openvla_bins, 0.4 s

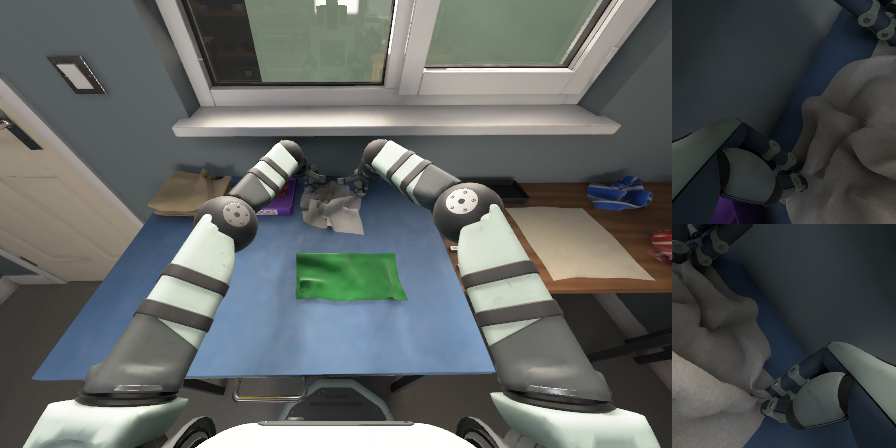R 77 -106 751, 0 66 75, -8 -75 66, 0, tips 12 30 105, 18 41 105, 4 42 105, -11 39 102. L -79 -124 767, 0 65 76, -26 73 -63, 0, tips 12 -30 105, 19 -43 106, 3 -42 105, -11 -38 102. Base. Head 0 49. Camera 1328, 0 -66 -75

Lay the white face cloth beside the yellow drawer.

129 123 120 128 128 128 0 128 128 128 128 128 128 128 128 128 128 128 128 129 123 118 128 128 128 0 128 128 128 128 128 128 128 128 128 128 128 128 128 128 128 128 128
